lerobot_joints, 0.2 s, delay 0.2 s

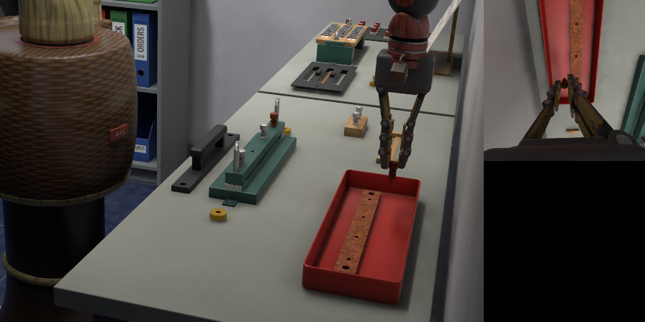R joints 3 57 13 47 0 63 -107, 839 -46 115, 1 0 -100, -97 -23 -1, 14. Torso joints 253. Base. Camera 1203 -1258 574, -45 82 -36, 87 49 5
{"j1.pos": 3.3, "j2.pos": 57.0, "j3.pos": 12.5, "j4.pos": 47.0, "j5.pos": -0.1, "j6.pos": 62.6, "j7.pos": -106.6, "grip.pos": 11, "t1.pos": 253.1, "forward.pos": 0.0, "left.pos": 0.0, "turn_left.pos": 0.0}

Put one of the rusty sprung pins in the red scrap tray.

{"j1.pos": 3.3, "j2.pos": 59.8, "j3.pos": 13.2, "j4.pos": 45.8, "j5.pos": -0.1, "j6.pos": 60.3, "j7.pos": -106.5, "grip.pos": 6, "t1.pos": 253.0, "forward.pos": 0.0, "left.pos": -0.1, "turn_left.pos": 0.0}
